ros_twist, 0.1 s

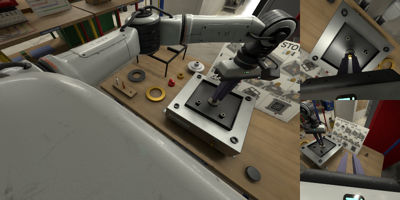R 455 -336 1114, 73 39 -56, 47 -88 0, 19. L 527 8 927, -1 0 -100, -73 68 1, 13. Base. Camera 126 46 1301, 46 37 -81, 63 -78 0

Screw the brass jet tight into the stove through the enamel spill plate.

right_twist: {linear: {x: 0.000, y: 0.000, z: 0.000}, angular: {x: 0.00, y: 0.00, z: 0.00}}
right_gripper: {position: 0.019}
left_twist: {linear: {x: -0.001, y: -0.004, z: -0.001}, angular: {x: -0.02, y: 0.00, z: -2.01}}
left_gripper: {position: 0.000}
cmd_vel: {linear: {x: 0.000, y: 0.000}, angular: {z: 0.00}}
